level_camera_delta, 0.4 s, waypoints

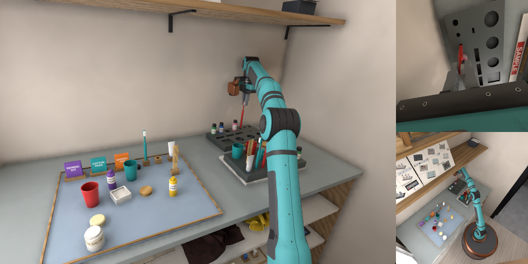R 300 356 1212, 0 100 0, 49 0 -87, 13. Camera 557, 2 42 91, 100 -5 0

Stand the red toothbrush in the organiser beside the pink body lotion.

R499506500500500500497
